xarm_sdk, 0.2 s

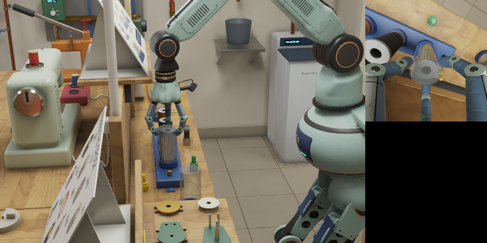R 518 107 122, -1 2 -100, 12 99 2, 54, tips 0 -34 146, 30 18 147, -31 18 146. Base. Camera 603 1614 747, -8 -93 -37, -100 9 -2
arm.set_servo_cartesian([518.3, 107.4, 122.1, 178.8, -0.4, 173.0])
arm.set_gripper_position(321)
arm.move_thumb(0.0, -34.4, 146.3)
arm.move_index(29.7, 17.6, 146.5)
arm.move_middle(-30.8, 17.7, 145.9)
base.move(0.0, 0.0, 0.0)

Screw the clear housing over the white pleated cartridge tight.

arm.set_servo_cartesian([518.4, 107.6, 121.9, 178.8, -0.4, 169.0])
arm.set_gripper_position(225)
arm.move_thumb(0.0, -16.9, 139.6)
arm.move_index(4.6, 3.0, 134.8)
arm.move_middle(-6.8, 4.7, 135.9)
base.move(-0.1, 0.1, 0.0)
